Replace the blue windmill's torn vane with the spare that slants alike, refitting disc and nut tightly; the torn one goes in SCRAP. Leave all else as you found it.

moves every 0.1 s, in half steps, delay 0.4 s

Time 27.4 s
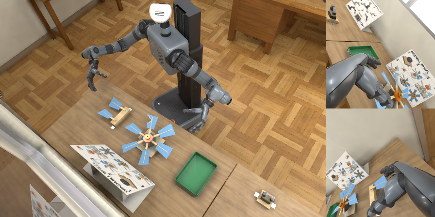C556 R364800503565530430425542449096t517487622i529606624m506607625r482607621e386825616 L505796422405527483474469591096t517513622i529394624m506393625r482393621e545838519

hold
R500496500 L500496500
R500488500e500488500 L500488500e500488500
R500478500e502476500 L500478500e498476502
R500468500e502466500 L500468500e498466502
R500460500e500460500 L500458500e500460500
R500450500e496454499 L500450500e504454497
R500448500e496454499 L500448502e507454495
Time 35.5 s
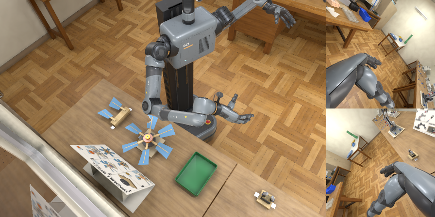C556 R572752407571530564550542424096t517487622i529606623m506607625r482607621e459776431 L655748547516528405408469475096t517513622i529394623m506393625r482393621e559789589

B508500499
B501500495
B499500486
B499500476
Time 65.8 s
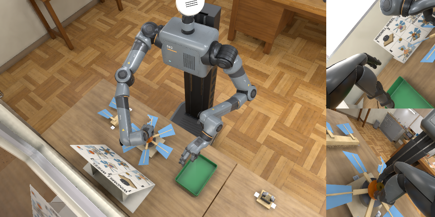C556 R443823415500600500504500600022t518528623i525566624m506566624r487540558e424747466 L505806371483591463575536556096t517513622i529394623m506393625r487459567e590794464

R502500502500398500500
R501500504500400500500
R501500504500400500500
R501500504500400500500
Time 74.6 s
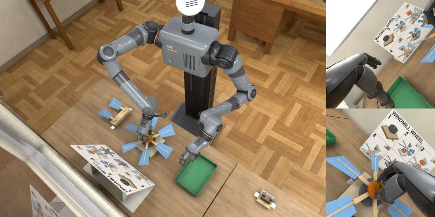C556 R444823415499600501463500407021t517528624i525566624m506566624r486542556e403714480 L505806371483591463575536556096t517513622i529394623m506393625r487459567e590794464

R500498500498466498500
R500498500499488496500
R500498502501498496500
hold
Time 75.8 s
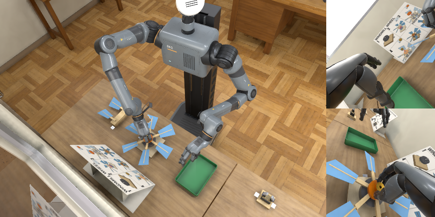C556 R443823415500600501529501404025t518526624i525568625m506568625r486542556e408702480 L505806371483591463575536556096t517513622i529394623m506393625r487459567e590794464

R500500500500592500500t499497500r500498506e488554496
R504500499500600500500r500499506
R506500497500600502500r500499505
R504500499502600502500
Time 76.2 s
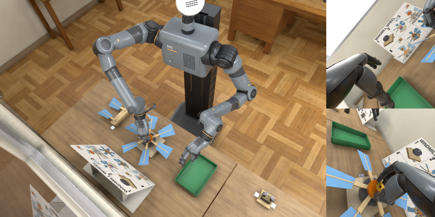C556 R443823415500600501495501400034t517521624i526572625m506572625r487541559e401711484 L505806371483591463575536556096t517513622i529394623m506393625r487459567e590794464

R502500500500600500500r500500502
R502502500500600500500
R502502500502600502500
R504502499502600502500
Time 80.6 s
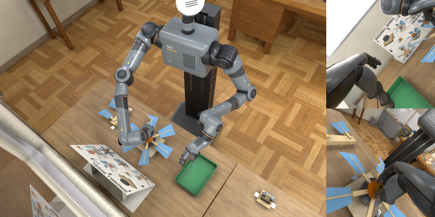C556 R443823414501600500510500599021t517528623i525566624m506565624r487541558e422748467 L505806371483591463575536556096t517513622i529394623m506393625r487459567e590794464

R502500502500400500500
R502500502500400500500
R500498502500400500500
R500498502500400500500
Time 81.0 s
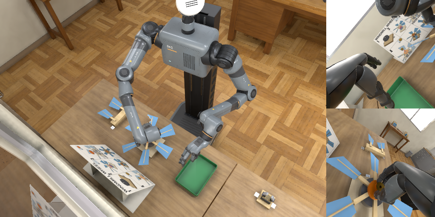C556 R443823414500600501439500579021t517528623i525566624m506565624r487542557e423741464 L505806371483591463575536556096t517513622i529394623m506393625r487459567e590794464

R500500502498400500500
R500500502498400500500
R498498502500400500500
R498498502500402498500
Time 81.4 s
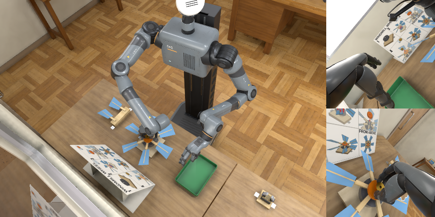C556 R444823414500600501401499514021t517528623i525566624m506565624r487542557e418730466 L505806371483591463575536556096t517513622i529394623m506393625r487459567e590794464

R498498502500402498500
R498498502500402500500
R498498502498400498500
R496498501498400498500t499518495r500501499e477458539
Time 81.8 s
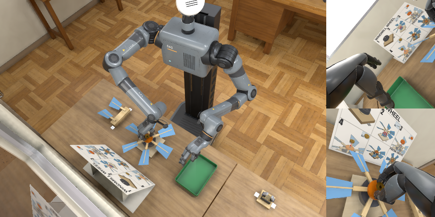C556 R444823415500600501419500442021t517528623i525566624m506565624r487542557e409720473 L505806371483591463575536556096t517513622i529394623m506393625r487459567e590794464

R496498501500404498500
R498498500500418498500
R498498500498438498500
R496498499498466498500
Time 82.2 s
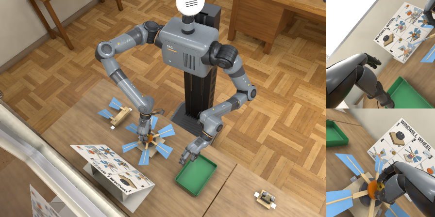C556 R443823415500600501472501404021t517528623i525566624m506565624r487542557e403714481 L505806371483591463575536556096t517513622i529394623m506393625r487459567e590794464

R496498498500490498500
R498498498
hold
Rt501513496i500493498m500494498
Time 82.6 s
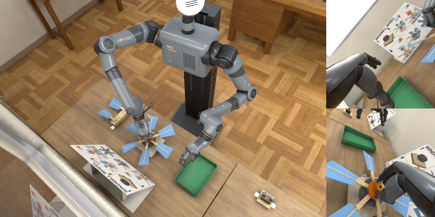C556 R443823415499600500528500404021t516529623i525567624m506566624r486543556e406704481 L505806371483591463575536556096t517513622i529394623m506393625r487459567e590794464

Rt500504499i500498499m500498499
Rt500499500i500501500m500501500
Rt500499500i500501500m500501500
R498498500500504500500t500499500i500502500m500502500
R500500500500526500500t500498500i500502500m500502500
R502502502500552500500t500494500i500505500m500505500r500499502e456548531
R500500502500574500500t500494500i500504500m500504500r500499505
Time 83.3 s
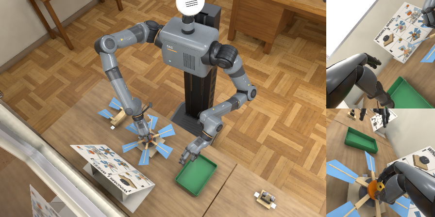C556 R443823415500600501529501404024t517527624i525568624m506567625r486543556e408702480 L505806371483591463575536556096t517513622i529394623m506393625r487459567e590794464

R500498498500592500500t500497500i500502500r500497506
R502500498500600500500r500498506
R504500499500600502500r500499505e530536455
R504500499500600502500
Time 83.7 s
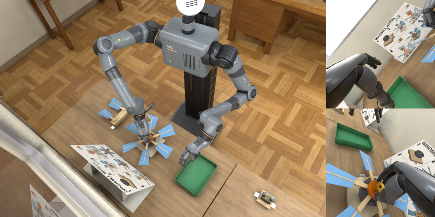C556 R443823415500600501502501400032t516523624i526572625m506571625r487542557e401711484 L505806371483591463575536556096t517513622i529394623m506393625r487459567e590794464

R502500498500600502500r500500502
R502502498502600500500
R502502498502600500500
R502502500500600500500
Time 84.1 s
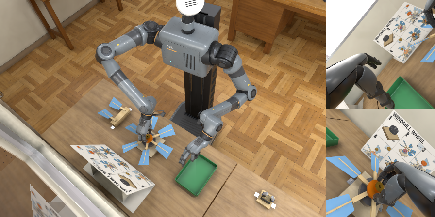C556 R443823415500600500434501425035t516521624i526573625m506573625r487540565e406720476 L505806371483591463575536556096t517513622i529394623m506393625r487459567e590794464

R502502500500600502500
R500500498502598500500
R500500498502598500500
R500502500500598500500
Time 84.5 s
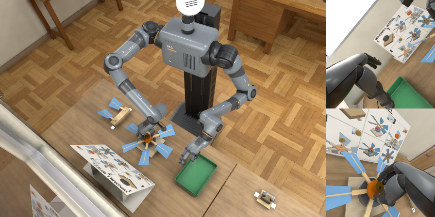C556 R443823415500600501402500482035t516521624i526573625m506573625r487540566e412728470 L505806371483591463575536556096t517513622i529394623m506393625r487459567e590794464

R500502502500598500500
R498500502500598500500e517524494
R498500500500598500500
R498500498500598500500
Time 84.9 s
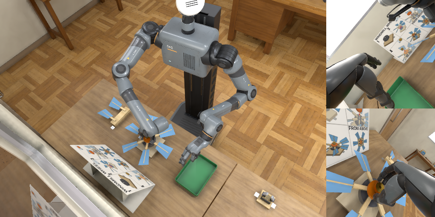C556 R444823415500600501423499564035t516521624i526573625m506573625r487540566e422741465 L505806371483591463575536556096t517513622i529394623m506393625r487459567e590794464

R498502500500598500500
R498500500500598500500
R498500502500598500500
R498500502498598500500
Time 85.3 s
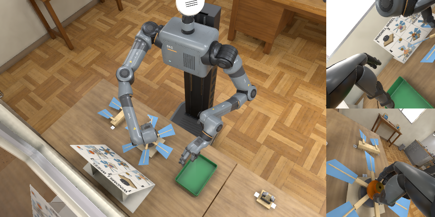C556 R444823415500600501488499599035t516521624i526573625m506573625r487540566e424747466 L505806371483591463575536556096t517513622i529394623m506393625r487459567e590794464

R498498502498600500500
R498498502500600500500
R500500502500596500500
R500498502498582500500
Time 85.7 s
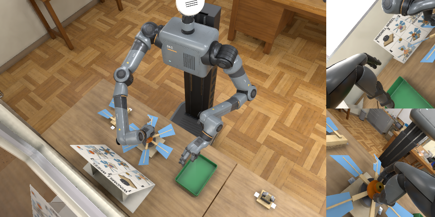C556 R444823415500600501559499581035t516521624i526573625m506573625r487540566e415753474 L505806371483591463575536556096t517513622i529394623m506393625r487459567e590794464

R500498502498564500500
R502498500498534500500
R502500500
hold
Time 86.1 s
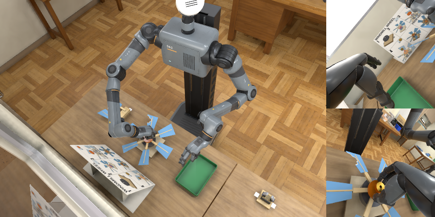C556 R443823415500600502596500527035t516521624i526573625m506573625r487540566e405756485 L505806371483591463575536556096t517513622i529394623m506393625r487459567e590794464

hold
Rt500503500i500498500m500497500
Rt500505500i500495500m500495500
Rt500505500m500495500
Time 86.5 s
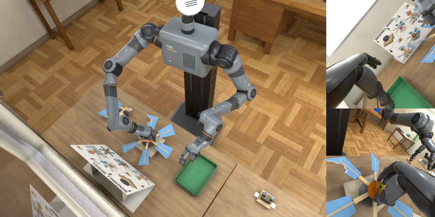C556 R443823415500600501600500497035t516521624i526573625m506573625r487540566e400757493 L505806371483591463575536556096t517513622i529394623m506393625r487459567e590794464

Rt500505500i500495500m500495500
Rt500504500i500495500m500495500
R500500500500498500500t500499500i500498500m500500499
R498500500500476500500t501506498i500498499m500497498
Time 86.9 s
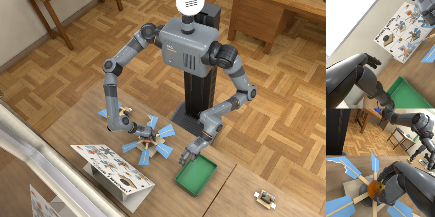C556 R443823415500600501600500498030t516523624i526571625m506570625r487540566e400757493 L505806371483591463575536556096t517513622i529394623m506393625r487459567e590794464

R498502500500450500500t501514496i500495498m500494497r500500497
R500502500500424500500t502518495i499491498m500490497
R502500500500408500500i499491498r500500497
R502500500500402502500r500500497
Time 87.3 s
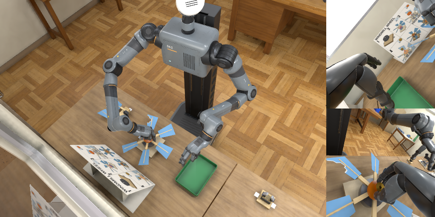C556 R444823415500600501600500499025t516526624i525567625m506567625r487540566e400757493 L505806371483591463575536556096t517513622i529394623m506393625r487459567e590794464

R502500500500400502500r500500497
R502500500500400502500t501517495r500500497
R502500500500400502500
R502500500500400502500r500501497
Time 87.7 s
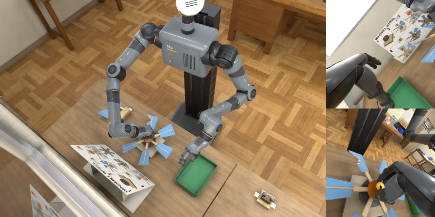C556 R443823415501600500587499549022t517528623i525566624m506566624r487540563e408755481 L505806371483591463575536556096t517513622i529394623m506393625r487459567e590794464

R502500500500398502500
R502500500500398502500
R502500502500400500500r500501499
R502500502500400500500
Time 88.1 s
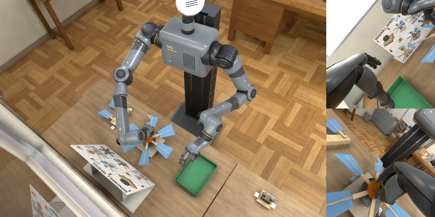C556 R443823415500600500520500598022t517528623i525566624m506566624r487540559e422748467 L505806371483591463575536556096t517513622i529394623m506393625r487459567e590794464

R502500502500400502500
R502500502500400502500
R500500502500402500500
R500500502500402498500
